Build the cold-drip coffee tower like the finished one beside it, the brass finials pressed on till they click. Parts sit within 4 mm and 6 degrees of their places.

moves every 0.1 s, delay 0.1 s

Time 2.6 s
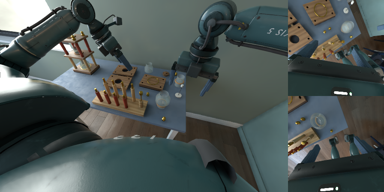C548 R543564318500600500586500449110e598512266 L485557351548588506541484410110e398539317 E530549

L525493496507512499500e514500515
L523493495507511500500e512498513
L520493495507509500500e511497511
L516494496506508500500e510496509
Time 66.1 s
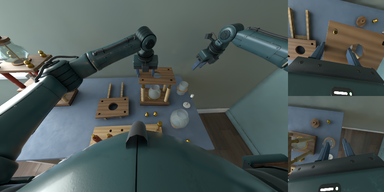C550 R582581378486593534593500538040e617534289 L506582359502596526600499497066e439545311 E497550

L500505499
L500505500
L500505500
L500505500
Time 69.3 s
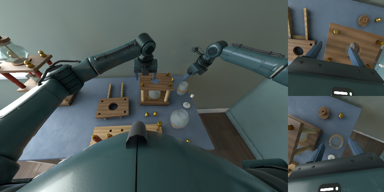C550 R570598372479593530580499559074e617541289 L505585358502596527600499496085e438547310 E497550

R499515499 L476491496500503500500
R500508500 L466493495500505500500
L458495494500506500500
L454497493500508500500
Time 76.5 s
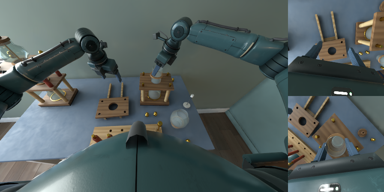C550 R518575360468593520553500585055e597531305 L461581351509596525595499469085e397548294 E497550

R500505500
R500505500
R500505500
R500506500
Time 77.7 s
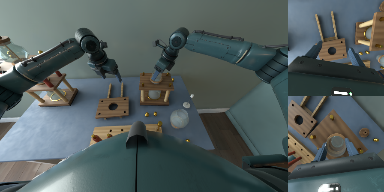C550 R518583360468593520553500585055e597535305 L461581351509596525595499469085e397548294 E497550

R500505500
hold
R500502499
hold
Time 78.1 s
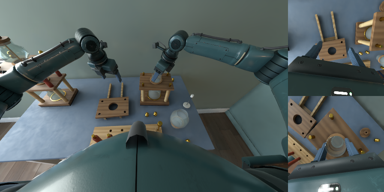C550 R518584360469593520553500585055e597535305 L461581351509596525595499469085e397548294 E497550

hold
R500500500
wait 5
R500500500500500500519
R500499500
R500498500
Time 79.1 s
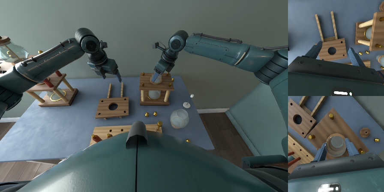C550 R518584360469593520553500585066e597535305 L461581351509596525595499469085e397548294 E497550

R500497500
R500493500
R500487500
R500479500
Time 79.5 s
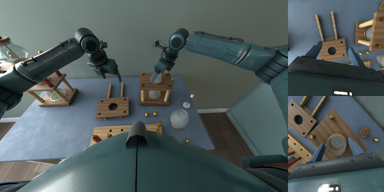C550 R518582360468593520553500585074e597535305 L461581351509596525595499469085e397548294 E497550

R500474500
R505479498500499500500
R512489495
R524499491500497500500
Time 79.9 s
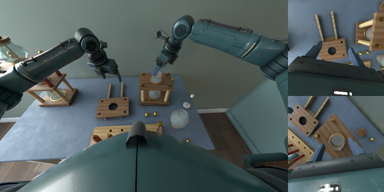C550 R521572359468593520552500585074e599531304 L461581351509596525595499469085e397548294 E497550

R535506488500495500500
R544511485500493500500
R548514484500493500500e535505469
R550515485500493500500
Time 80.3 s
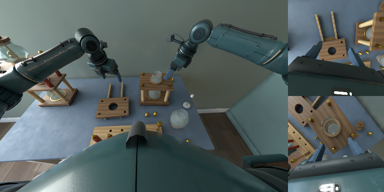C550 R536576354467593518545499589074e609533297 L461581351509596525595499469085e397548294 E497550

R550517486499492500500
R550519486499492499500
R548521486500493499500
R544524486500494500500
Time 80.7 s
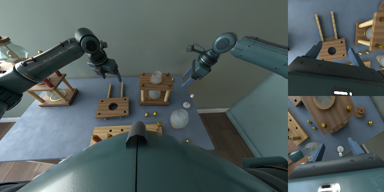C550 R558583348466593514535498594074e622536282 L461581351509596525595499469085e397548294 E497550

R537527487500495500500
R525527491
R513524495500499499500
R505517498
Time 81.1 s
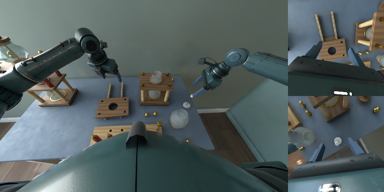C550 R572596343466593513529497596074e629539270 L461581351509596525595499469085e397548294 E497550

R501510500
hold
R500501500
R500500500
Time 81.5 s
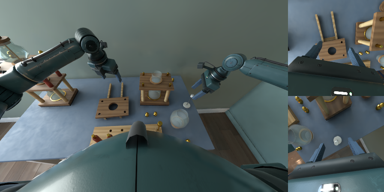C550 R573599343467593513530497596074e629540270 L461581351509596525595499469085e397548294 E497550

hold
R500501500500500500460
R500511500
R500521500
R500518500e499501502
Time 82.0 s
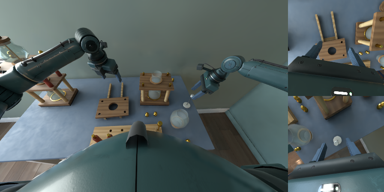C550 R573603343467593513530498596053e628541271 L461581351509596525595499469085e397548294 E497550

R500509500
hold
R500501500
hold
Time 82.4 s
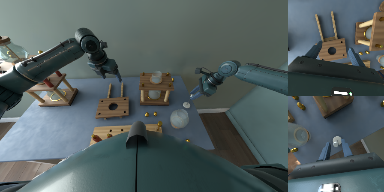C550 R573606343467593513530497596034e628541271 L461581351509596525595499469085e397548294 E497550

hold
R500500500500500500477
hold
hold
hold
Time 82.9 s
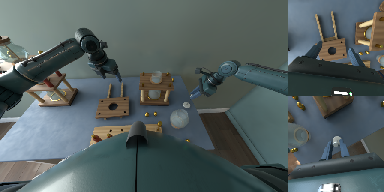C550 R573606343467593513529497596016e628541271 L461581351509596525595499469085e397548294 E497550

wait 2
R500498500
R499489500
R499479500
R498469501
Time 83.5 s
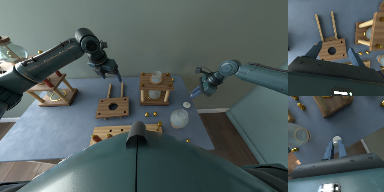C550 R573603343467593513530497595015e629540271 L461581351509596525595499469085e397548294 E497550

R497462503
R492457505499499500500
R486454508499498501500
R481455511500497500500
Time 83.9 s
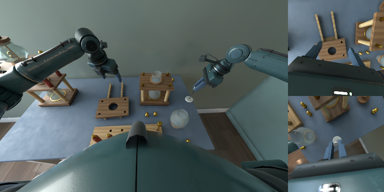C550 R570585344466593512529498596015e627537274 L461581351509596525595499469085e397548294 E497550

R477458513500497500500e486486524 Le500500500
R472462514500496500500
R468465515500494500500
R464468515500494500500
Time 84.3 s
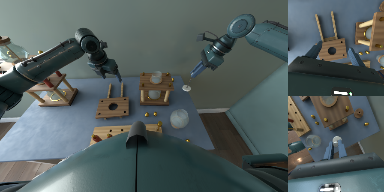C550 R559568350465593510523499597015e619531286 L461581351509596525595499469085e397548294 E497550

R462470515501494500500
R460473513501494500500
R458475511500493501500e468483525
R457477510500493501500
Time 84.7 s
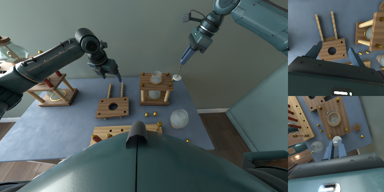C550 R542555356464593506513499599015e606525299 L461581351509596525595499469085e397548294 E497550

R457480508501494500500
R461484506501495500500
R468489504500497500500
R477497502
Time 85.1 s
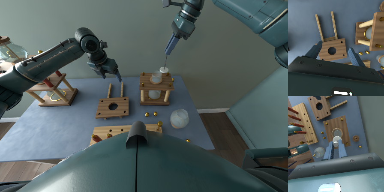C550 R524547359463593503504499600015e592520306 L461581351509596525595499469085e397548294 E497550

R486504501
R494508501
R499509500
R501508500500499500500
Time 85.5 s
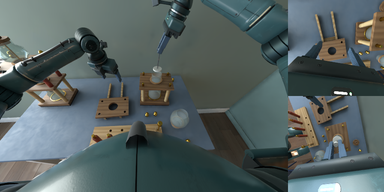C550 R519548359463593502504499600015e590521308 L461581351509596525595499469085e397548294 E497550

R501505500
hold
hold
hold
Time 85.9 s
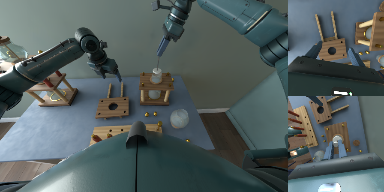C550 R519550359463593502503499600015e590522308 L461581351509596525595499469085e397548294 E497550

R500501500
R500504500
R500505500
R500505501
R500506500
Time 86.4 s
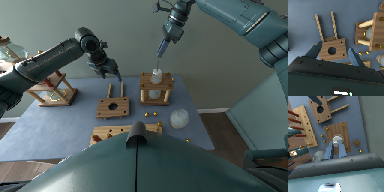C550 R519552359463593502503499600015e591523308 L461581351509596525595499469085e397548294 E497550

R500506500
R500505500
R500505500
R500506500
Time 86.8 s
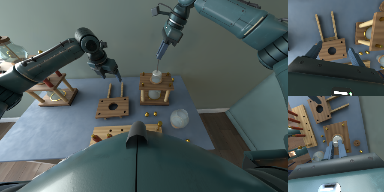C550 R519554360463593502503499600015e591524308 L461581351509596525595499469085e397548294 E497550

R500506500
R500505500e503499498
hold
hold
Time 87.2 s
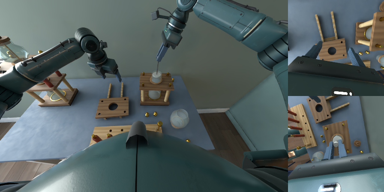C550 R519557360463593502503499600015e592524308 L461581351509596525595499469085e397548294 E497550

hold
R500516500
R500533499
R500540499
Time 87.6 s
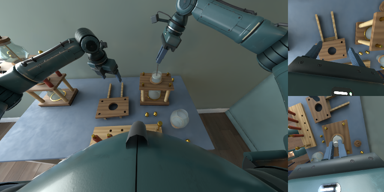C550 R519564359463593502503499600015e593528308 L461581351509596525595499469085e397548294 E497550

R500536500
R500525499
R500513499
R500504500
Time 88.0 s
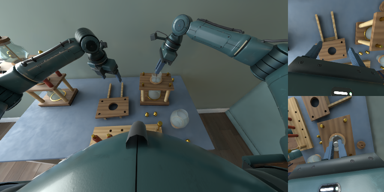C550 R519575359463593502503499600015e594534307 L461581351509596525595499469085e397548294 E497550

hold
hold
R500500500500500500525
R500499500
hold
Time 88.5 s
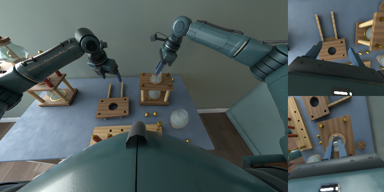C550 R519575359463593502503499600020e594534307 L461581351509596525595499469085e397548294 E497550

R500496500
R500487500e500491500 Le500500500
R499478499e499488500
R498481495e502490498
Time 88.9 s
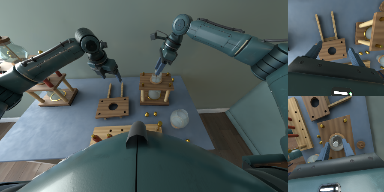C550 R519571359463593503503499600040e594531307 L461581351509596525595499469085e397548294 E497550

R496489488
R493496476500499500500
R489500465500498500500
R486503457500497500500
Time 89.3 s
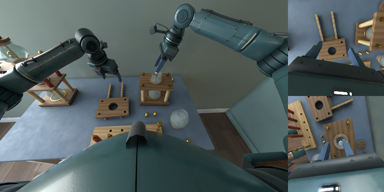C550 R517567353463593502503499600040e595529306 L461581351509596525595499469085e397548294 E497550

R485506454500496500500
R485508452499495501500e507501496
R485510452499495500500e504501498
R484511452500495500500e498502501
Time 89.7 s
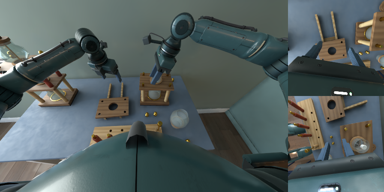C550 R509570331463593500496499600040e599530304 L461581351509596525595499469085e397548294 E497550

R483513452500494500500e495502503
R484514453499494500500
R485515453499494500500
R485516453500494500500
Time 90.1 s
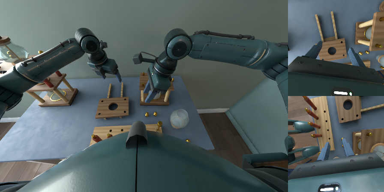C550 R501575310463593497488499599040e596532306 L461581351509596525595499469085e397548294 E497550

R485517454500494500500
R486518457499494500500
R488519461499495500500e479507509 Le500500500
R492519472500497500500e483507506 Le500500500
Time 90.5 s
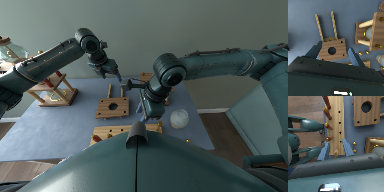C550 R495583291464593493479499598040e587535310 L461581351509596525595499469085e397548294 E497550

R495517483e488507504
R498513492
R500508497
hold
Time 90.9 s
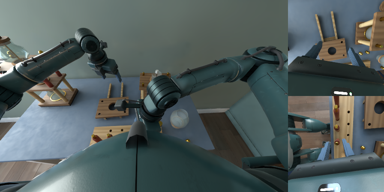C550 R493590284464593493478499597040e584538311 L461581351509596525595499469085e397548294 E497550

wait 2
R500500501
hold
R500500501
R500500501
hold
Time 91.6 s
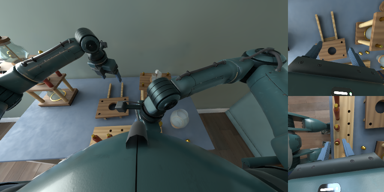C550 R493590284464593493478499597040e584538311 L461581351509596525595499469085e397548294 E497550

hold
R500516500500499500500
R500532500
R500538500
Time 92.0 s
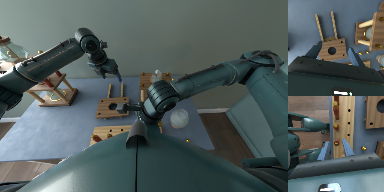C550 R493597284464593492477499597040e584542311 L461581351509596525595499469085e397548294 E497550

R500535500
R500523500
R500511500
R500504500
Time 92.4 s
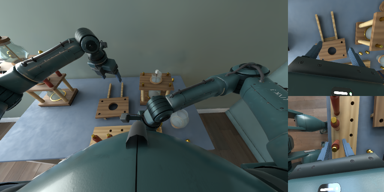C550 R493608285464593493477499597040e584549310 L461581351509596525595499469085e397548294 E497550

hold
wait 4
R500499499
hold
hold
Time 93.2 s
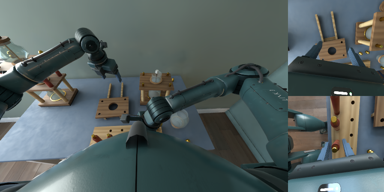C550 R493608284464593493477499597040e584549310 L461581351509596525595499469085e397548294 E497550

hold
R500500500500500500477
hold
hold
hold
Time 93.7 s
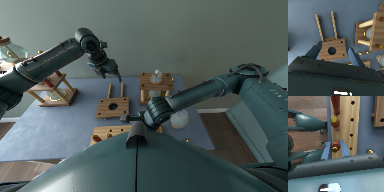C550 R493608284464593493477499597021e584549310 L461581351509596525595499469085e397548294 E497550

hold
hold
R500495500
R500485500
R500472500
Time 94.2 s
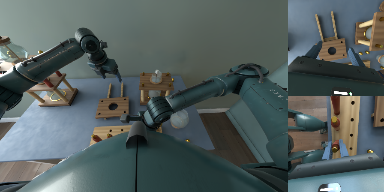C550 R493606284464593493477499597021e584547310 L461581351509596525595499469085e397548294 E497550

R500461500
R500459503
R499465509
R498469519499501500500e505479499 Le500500500
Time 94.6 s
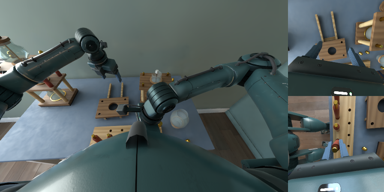C550 R493590285464593493477499597021e585538311 L461581351509596525595499469085e397548294 E497550

R498468530499503500500e507480498 Le500500500
R498468538500505501500e508484497
R498471542501506500500e505486498
R499474545500508500500e502486498
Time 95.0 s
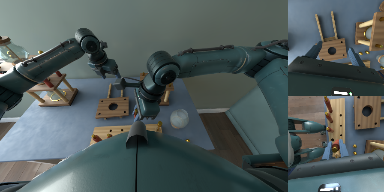C550 R492577299463593494482500598021e587531310 L461582351509596525595499469085e397549294 E497550

R500477547500509500500
R501478548501510500500
R502480549501510500500
R502482550500510500500
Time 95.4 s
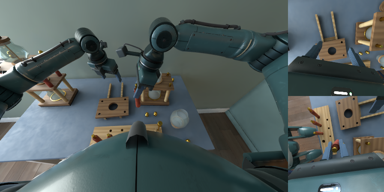C550 R493566319463593499495499600021e587526310 L461581351509596525595499469085e397548294 E497550

R503484550500510500500
R504486551501511500500e491492502
R505488551501511500500e490491502
R506490551501510500500
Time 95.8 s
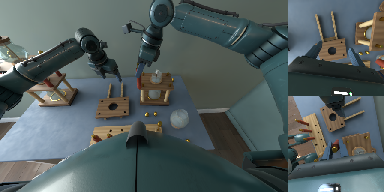C550 R495559342463593504511500599021e583523311 L461581351509596525595499469085e397548294 E497550

R506491552501510500500
R506493549501509500500
R506497543501508500500
R506501534501506500500
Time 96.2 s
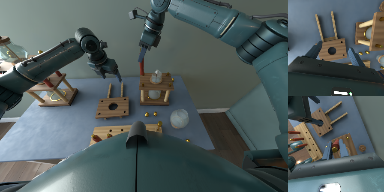C550 R498556361464593509523500597021e577522313 L461581351509596525595499469085e397548294 E497550

R504506523
R502509513500501500500
R500510505
R500509500e502500500
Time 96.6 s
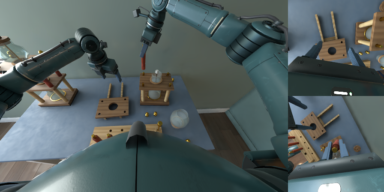C550 R500559372464593511529500596021e572524314 L461581351509596525595499469085e397548294 E497550

R500506499
R500502500
hold
hold
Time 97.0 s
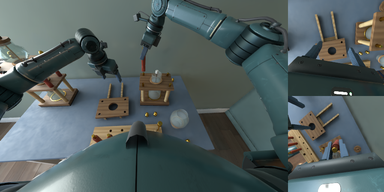C550 R500561372464593511529500596021e572524314 L461581351509596525595499469085e397548294 E497550

hold
R500502500
R500504500
R500505500
R501505500
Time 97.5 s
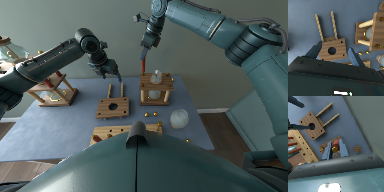C550 R500562372464593511529500596021e572525314 L461581351509596525595499469085e397548294 E497550

R501506500
R500506500
R500506500
R500505500
